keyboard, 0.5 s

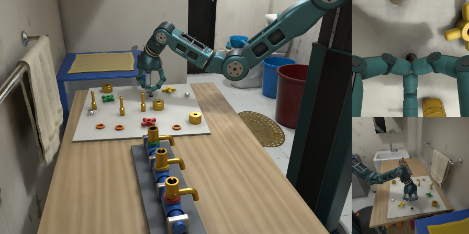R -97 476 1132, -1 100 0, 83 0 -56, 2, tips 0 -8 137, 9 5 137, -9 5 137. Base. Camera 504, 0 46 89, 100 0 0

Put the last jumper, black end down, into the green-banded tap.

> d2 r32 s18 x2 thumb 0 5 -4 index -7 -4 -6 middle 7 -4 -6
